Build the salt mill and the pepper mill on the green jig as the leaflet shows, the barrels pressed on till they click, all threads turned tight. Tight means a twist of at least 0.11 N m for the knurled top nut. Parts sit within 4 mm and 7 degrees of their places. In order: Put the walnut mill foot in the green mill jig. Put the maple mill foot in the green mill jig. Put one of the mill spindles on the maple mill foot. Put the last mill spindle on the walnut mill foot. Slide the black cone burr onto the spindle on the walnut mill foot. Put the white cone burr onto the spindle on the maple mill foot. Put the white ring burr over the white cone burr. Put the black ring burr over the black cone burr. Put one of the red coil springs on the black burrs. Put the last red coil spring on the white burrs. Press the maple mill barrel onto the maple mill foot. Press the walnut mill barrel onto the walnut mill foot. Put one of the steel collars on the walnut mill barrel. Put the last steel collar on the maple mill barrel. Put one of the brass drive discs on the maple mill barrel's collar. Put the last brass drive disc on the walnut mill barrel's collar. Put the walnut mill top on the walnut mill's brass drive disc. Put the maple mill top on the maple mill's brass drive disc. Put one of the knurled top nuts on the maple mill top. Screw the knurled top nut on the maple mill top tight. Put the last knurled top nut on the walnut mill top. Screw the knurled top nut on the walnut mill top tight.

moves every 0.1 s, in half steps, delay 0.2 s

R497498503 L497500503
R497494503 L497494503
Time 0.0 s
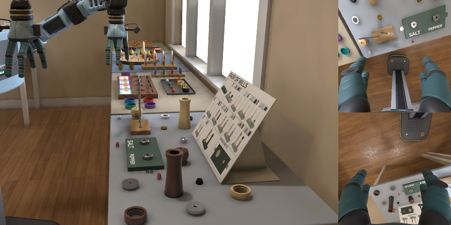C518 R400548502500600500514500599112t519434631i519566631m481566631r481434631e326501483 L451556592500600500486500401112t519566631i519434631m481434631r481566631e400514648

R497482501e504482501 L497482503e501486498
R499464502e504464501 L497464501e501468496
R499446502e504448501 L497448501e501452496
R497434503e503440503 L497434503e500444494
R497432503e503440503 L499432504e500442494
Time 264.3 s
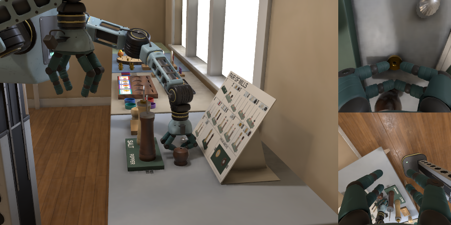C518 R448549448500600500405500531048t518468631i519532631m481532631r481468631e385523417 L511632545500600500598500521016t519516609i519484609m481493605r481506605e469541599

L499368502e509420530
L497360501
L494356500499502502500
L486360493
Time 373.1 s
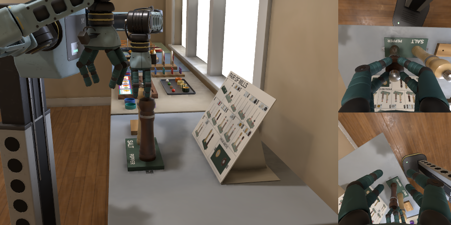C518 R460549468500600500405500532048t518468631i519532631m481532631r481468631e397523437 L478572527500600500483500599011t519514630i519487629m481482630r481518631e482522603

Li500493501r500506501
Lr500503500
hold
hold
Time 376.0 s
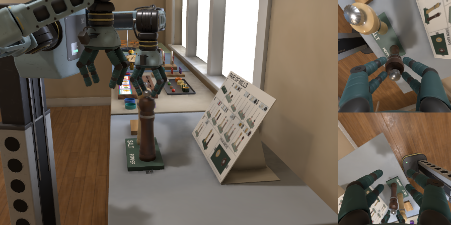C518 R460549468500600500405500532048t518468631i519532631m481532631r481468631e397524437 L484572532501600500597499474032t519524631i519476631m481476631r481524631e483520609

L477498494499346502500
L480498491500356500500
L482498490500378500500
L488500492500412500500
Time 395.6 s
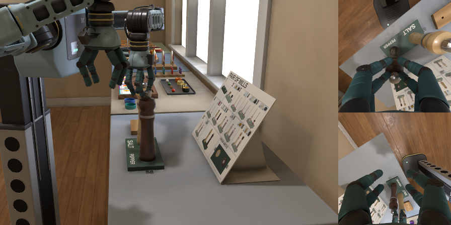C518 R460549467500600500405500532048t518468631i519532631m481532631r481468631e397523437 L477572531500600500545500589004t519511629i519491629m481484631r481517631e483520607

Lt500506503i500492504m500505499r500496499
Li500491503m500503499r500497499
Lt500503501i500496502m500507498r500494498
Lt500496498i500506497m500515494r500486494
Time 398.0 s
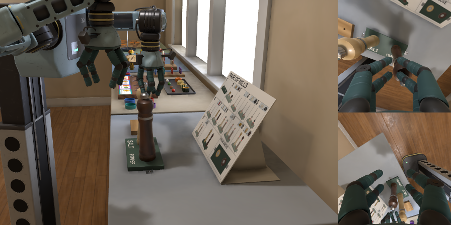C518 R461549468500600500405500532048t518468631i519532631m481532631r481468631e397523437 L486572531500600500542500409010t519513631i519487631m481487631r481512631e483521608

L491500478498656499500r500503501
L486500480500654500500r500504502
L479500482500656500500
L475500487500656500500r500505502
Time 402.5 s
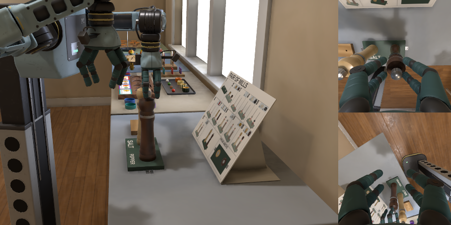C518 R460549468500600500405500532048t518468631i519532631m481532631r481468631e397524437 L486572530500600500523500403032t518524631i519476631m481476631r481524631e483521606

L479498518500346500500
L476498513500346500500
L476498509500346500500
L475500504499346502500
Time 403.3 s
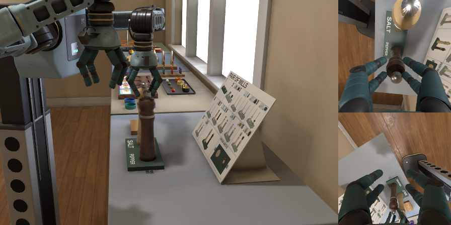C518 R460549468500600500405500532048t518468631i519532631m481532631r481468631e397524437 L480573533500600499592500538032t518524631i519476631m481476631r481524631e483520610

L490500492500414500500
hold
hold
hold
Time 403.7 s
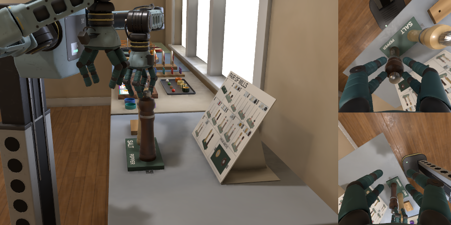C518 R460549467500600500405500532048t518468631i519532631m481532631r481468631e397524437 L478572531500600500552500585032t518524631i519476631m481476631r481524631e483519608

L497498503500498500500
hold
hold
L499498502
L502500501
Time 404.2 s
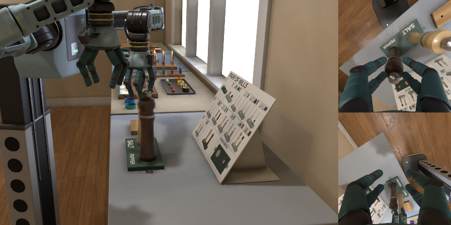C518 R460549468500600500405500532048t518468631i519533631m481532631r481468631e397524437 L478572531500600500547500588032t518524631i519476631m481476631r481524631e483519607

L504500499
L505500498
L505498498
L503498497
hold
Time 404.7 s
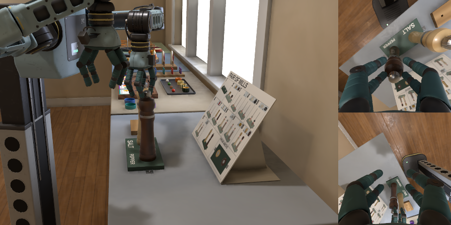C518 R460549468500600500405500532048t518468631i519532631m481532631r481468631e397524437 L478573530500600500547500588032t518524631i519476631m481476631r481524631e483519607

hold
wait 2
Lt500489500i500510500m500511500r500489500
Lt500496499i500505499m500505499r500495499
Lt500496500i500503500m500504500r500497500
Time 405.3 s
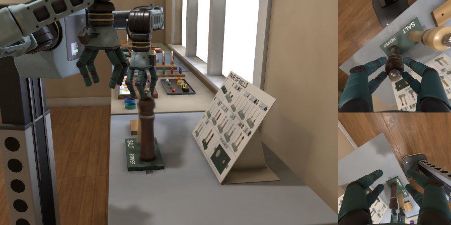C518 R460549468500600500405500532048t518468631i519532631m481532631r481468631e397524437 L479572530500600500547500588032t518524631i519476631m481476631r481524631e483519606

Lt500495500i500504500
Lt500496500
Lt500495500
Lt500498499i500502499m500504499r500496499
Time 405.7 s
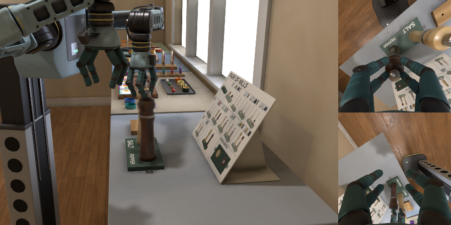C518 R461549468500600500405500532048t518468631i519532631m481532631r481468631e397524437 L479572530500600500547500588019t518518631i519482631m481481631r481520631e483519606

Lt500494497i500508496m500511496r500489496
Lt500490495i500515493m500518493r500482493
Lt500490495i500515493m500519492r500481492
Lt500494498i500510496r500482493
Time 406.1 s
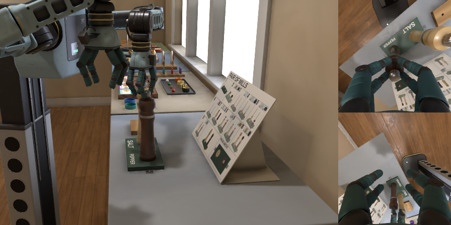C518 R461549468500600500405500532048t518468631i519532631m481532631r481468631e397524437 L479572530500600500547500588006t518511629i519489629m481483631r481518630e483519606

Lt500499500i500503499m500514495r500486495
Lt500505503i500494503m500504499r500496499
Lt500506502i500492503m500503499r500497499
Lt500504501i500494502
Lt500497499i500503499m500511497r500489497
Lt500491497i500512495m500518493r500482494
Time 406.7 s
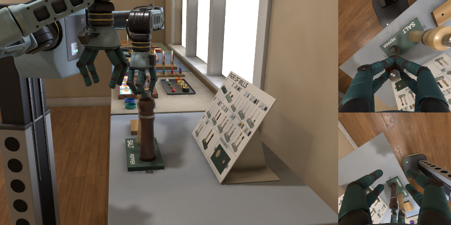C518 R460549468500600500405500532048t518468631i519532631m481532631r481468631e397524437 L479572530500600500547500588003t518510630i519491628m481482631r481518631e483519606

Lt500491496i500513494m500519492r500481492
Lt500495497
Lt500502501i500499501m500510497r500491497
L499498504500512500500t500506502i500492503m500503499r500497499
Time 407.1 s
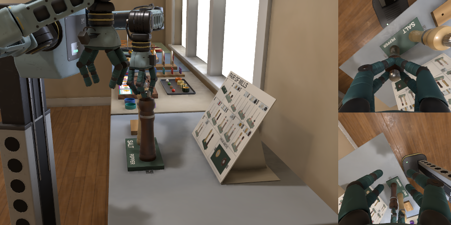C518 R461549468500600500405500532048t518468631i519532631m481532631r481468631e397524437 L479572530500600500547500588000t518506628i519495627m481483631r481517631e483519606

L501498509500536500500r500497499
L506500513500570500500t500501501i500497501m500507498r500493498
L512500515500606500500t500494498i500508497m500515495r500486495
L516500514500632500500t500491496i500514494m500519492r500481492
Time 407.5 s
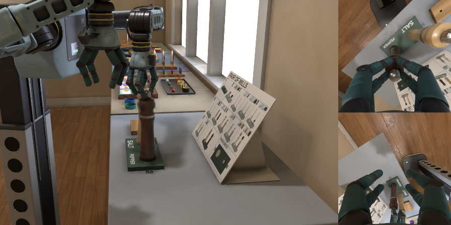C518 R460549467500600500405500532048t518468631i519532631m481532631r481468631e397524437 L479572530500600500557500582007t518512630i519489629m481482631r481518631e483519607

L519500513500646500500
L520500509500652500500t500498499i500504498m500514494r500486495
L522498503500654500500t500505502i500493502m500504498r500496499
L522498497498654499500t500506502i500492502m500503498r500497499
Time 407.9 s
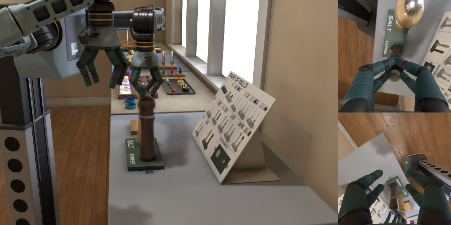C518 R460549468500600500405500532048t518468631i519533631m481532631r481468631e397524437 L482573532500600500599500514000t518507628i519495627m481483631r481517630e483520609

L522500493498656499500i500493502m500504499
L517500489498656499500t500498499i500503499m500511496r500490496
L513498486499656497500t500491497i500512495m500518493r500483493
L510498482499654497500t500491496i500513494m500520492r500482492
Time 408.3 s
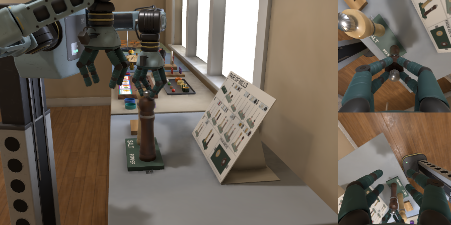C518 R461549468500600500405500532048t518468631i519533631m481532631r481468631e397524437 L486573531499600500582500442008t518512630i519488629m481482631r481518631e483521608

L505498479498654499500i500509496r500482493
L499498478500654500500t500498500i500503499m500515495r500486495
L494498479500656500500t500506502i500493503m500504499r500496499
L490498480498656499500t500506502i500492503m500503499r500497499
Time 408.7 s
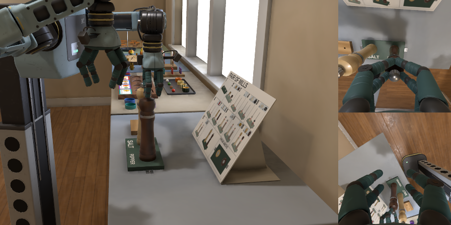C518 R460549468500600500405500532048t518468631i519532631m481532631r481468631e397524437 L488573528500600500509500400000t518507627i519495627m481483630r481517630e482521605

L485498482498654499500r500497499
L480500485498654499500t500497499i500503499m500511496r500490497
L478500490498654499500t500491497i500512495m500518493r500483494
L477500494500656500500t500491496i500514494m500519492r500481492
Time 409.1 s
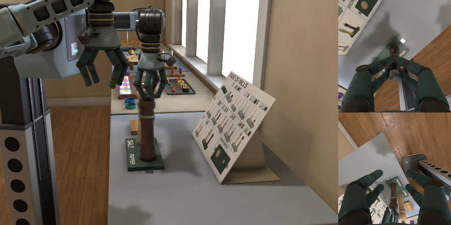C518 R460549467500600500405500532048t518468631i519533631m481532631r481468631e397524437 L486573524500600500430500429008t518512630i519488629m481482631r481518631e481521601

L475500500500656500500i500509495
L473500504500656500500t500499499i500503498m500515494r500486494
L475498511500654500500t500506503i500493503m500504499r500496499
L478498516500654500500i500492503m500503499r500497499
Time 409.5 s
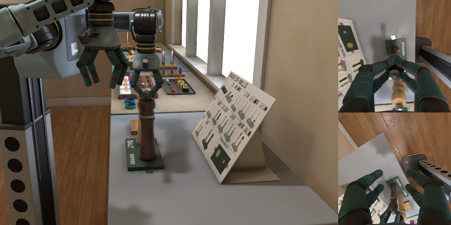C518 R460549467500600500405500532048t518468631i519532631m481532631r481468631e397524437 L483573523500600500400500508000t518507627i519495627m481483631r481517630e481521600

L481500519500654500500
L485500520500642500500t500497499i500503499m500511497r500490497
L490500518500618500500t500491496i500512495m500518493r500482494
L493500514500584500500t500491496i500514494m500519492r500481493
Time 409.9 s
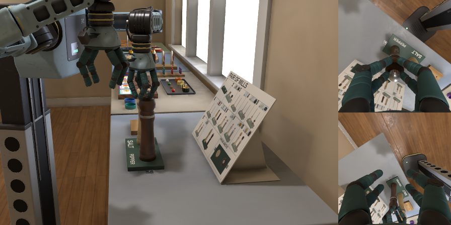C518 R460549468500600500405500532048t518468631i519532631m481532631r481468631e397524437 L479573525500600500441500581008t518512630i519488629m481482631r481518631e481522601

L495498509500548500500i500509495
Lt500499499i500503498m500515494r500486494
Lt500505502i500493503m500504499r500496499
Lt500506502i500492503m500503499r500497499
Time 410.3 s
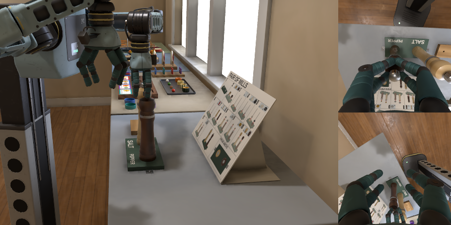C518 R461549468500600500405500532048t518468631i519532631m481532631r481468631e397524437 L479573527500600500483500599000t518507628i519495627m481483631r481517631e482522604

hold
L499500504t501500500i500499500m500507498r500493498
Lt500502500i500498500m500504498r500496498
Lt500507501i500493501m500498500r500502500
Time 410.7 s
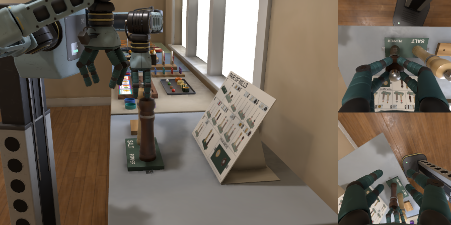C518 R460549468500600500405500532048t518468631i519532631m481532631r481468631e397524437 L479573527500600500484500599007t519512630i519488629m481482631r481518631e482522604

Lt500512501i500488502m500494500r500506500
Lt500510501m500494500
hold
hold
hold
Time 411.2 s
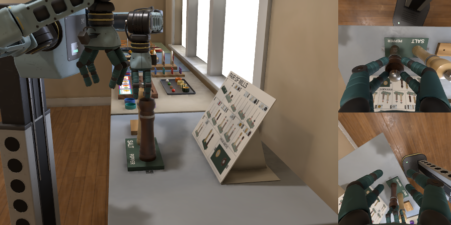C518 R460549468500600500405500532048t518468631i519532631m481532631r481468631e397524437 L479573527500600500484500599027t519522631i519479631m481478631r481522631e482522604

L497498501500498500500
L499498497500476500500
L500498494500450500500
L504500489500410500500
L509500486500378500500
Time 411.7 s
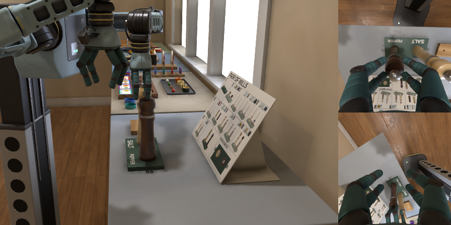C518 R460549468500600500405500532048t518468631i519532631m481532631r481468631e397524437 L479573526500600500478500598031t519524631i519476631m481476631r481524631e482522603

L513498486500358500500
L517498489500350500500e495508484
L520498492498346499500e497508490
L520500496498344499500e498506493
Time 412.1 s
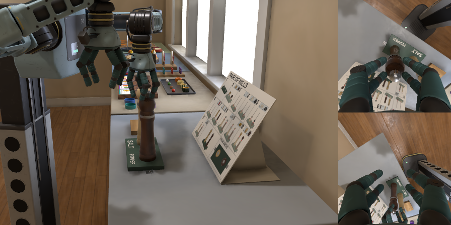C518 R460549467500600500405500532048t518468631i519532631m481532631r481468631e397524437 L480573524500600500430500571031t519524631i519476631m481476631r481524631e481521601

L522500503498344499500e500500500
L521500507500344500500
L521498513500344500500
L518498517500344500500
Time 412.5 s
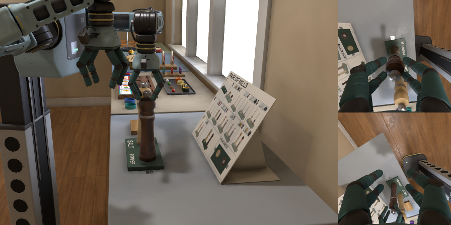C518 R460549468500600500405500532048t518468631i519532631m481532631r481468631e397523437 L484573523500600500402500482031t519524631i519476631m481476631r481524631e481522600

L514498520500344500500
L509498524500344500500
L504498525500344500500
L499500527500344500500
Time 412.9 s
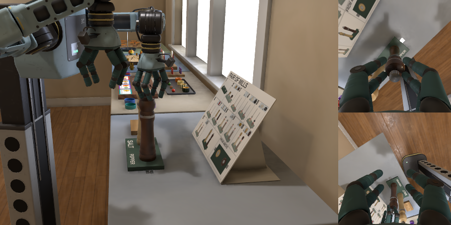C518 R461549467500600500405500532048t518468631i519532631m481532631r481468631e397524437 L487573525500600500442499419031t519524631i519476631m481476631r481524631e481522602

L495500526500344500500
L490498524502344501500
L486498523502344501500
L481498519502348501500
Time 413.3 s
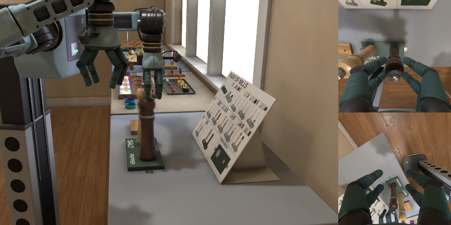C518 R461549468500600500405500532048t518468631i519532631m481532631r481468631e397524437 L487573529500600499536499407031t519524631i519476631m481476631r481524631e483521607

L482500515500368500500
L483500511500396500500
L489500507500434500500
hold
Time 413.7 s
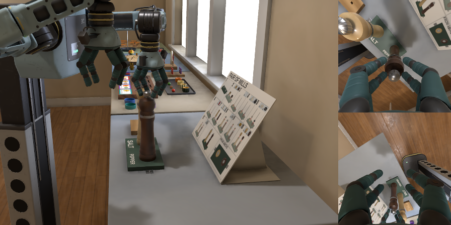C518 R460549468500600500405500532048t518468631i519532631m481532631r481468631e397524437 L485573532500600500589500454031t519524631i519476631m481476631r481524631e483521609

L497498503
L497498503500496500500
hold
hold
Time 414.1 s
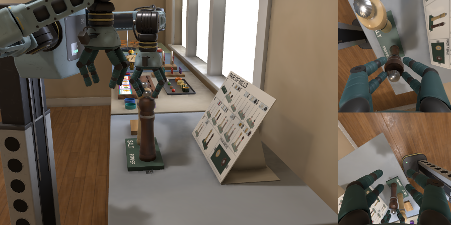C518 R460549468500600500405500532048t518468631i519532631m481532631r481468631e397524437 L484573532500600500598500481031t519524631i519476631m481476631r481524631e483520609

hold
Lt500489500i500511500m500511500r500489500
Lt500494499i500509498m500509498r500492498
Lt500497500i500504500m500503500r500497500
Lt500499499i500502499m500502499r500498499
